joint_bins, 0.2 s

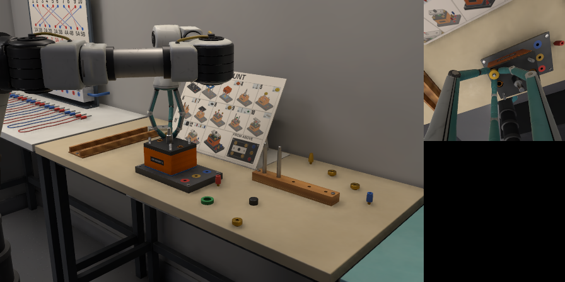R joints 95 73 -88 106 -89 93 22, 464 -342 108, -1 0 -100, -98 -19 1, 22, tips 0 -18 200, 14 9 200, -15 8 200. Torso joints 314. Base. Camera -829 -868 532, 91 27 -31, 28 -96 -1

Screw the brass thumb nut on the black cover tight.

128 129 129 129 128 127 126 9 128 130 127 124 126 127 127 129 127 128 128 128 128
